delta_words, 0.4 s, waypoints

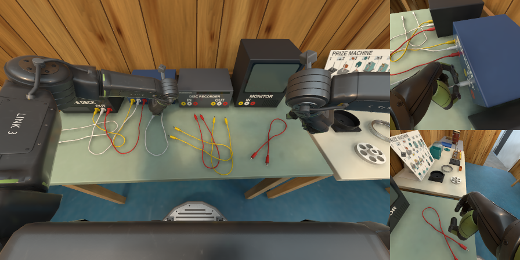R 340 343 291, 8 91 40, 98 0 -20, 7, tips 18 31 107, 18 63 108, 6 43 75, -10 40 66, -22 39 60. L -160 484 498, 18 83 52, 96 -26 8, 0, tips 18 -37 107, 25 -54 109, 7 -45 64, -10 -43 57, -22 -42 51. Base. Head 0 54. Camera 1324, 0 81 59, 100 0 0

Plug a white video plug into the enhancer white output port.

R right 0 open 1t500500500i500500500m500500500r500500500l501500499 L right 3 up 20 near 5 ccw 1 open 8t499505499i493490498m500501510r500502505l500502505 B500500500 E499500
